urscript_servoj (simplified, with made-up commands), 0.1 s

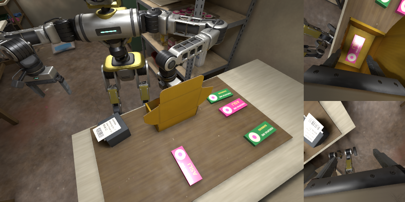R joints 100 67 -86 125 -79 98 -120, 345 -253 239, 0 0 -100, 0 -100 0, 110. L joints 86 61 -88 121 -92 99 0, 354 263 157, -10 14 -98, 87 49 -1, 78. Torso joints 386. Base. Camera 809 164 662, -64 0 -77, 9 99 -7
right: servoj([1.7437, 1.1655, -1.5059, 2.1887, -1.3841, 1.7126, -2.1023])
right: rq_move(0)
left: servoj([1.4965, 1.0628, -1.5438, 2.1090, -1.6103, 1.7296, -0.0086])
left: rq_move(75)
set_torso([0.386])
set_base([0.000, 0.000, 0.0000])

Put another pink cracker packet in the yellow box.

right: servoj([1.7468, 1.1639, -1.5040, 2.1872, -1.3804, 1.7160, -2.1017])
left: servoj([1.5790, 1.2132, -1.4528, 2.1433, -1.4191, 1.7535, 0.1241])
set_torso([0.384])
